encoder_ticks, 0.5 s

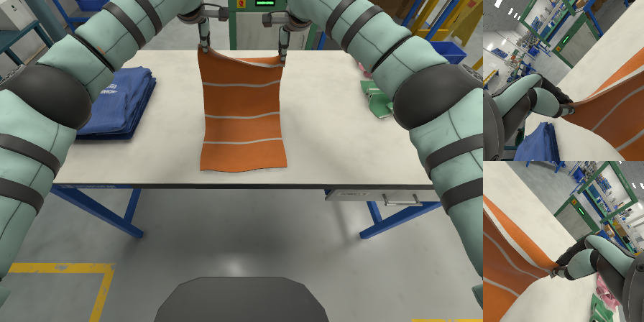R joints 94 31 -53 49 79 -86 61, 734 -116 1000, 0 0 -100, 100 0 0, 1, tips 13 28 105, 16 42 105, 7 42 107. L joints 94 30 -50 54 73 -87 65, 735 98 1024, 9 0 -100, -100 1 -9, 0, tips 13 -29 106, 18 -41 105, 3 -42 105. Torso joints 200. Base. Head 0 46. Camera 168 0 1307, 55 0 -83, 0 -100 0
3120,2398,1442,2606,2948,1074,2746,1,13,28,105,16,42,105,7,42,107,3116,2391,1480,2659,2877,1061,2787,0,13,-29,106,18,-41,105,3,-42,105,200,0,0,2048,2048,2568

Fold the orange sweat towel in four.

3100,2423,1441,2675,2948,1054,2789,0,15,52,96,16,30,100,5,33,101,3090,2419,1479,2742,2874,1036,2838,0,15,-54,96,16,-27,99,4,-37,102,200,0,0,2048,2048,2567
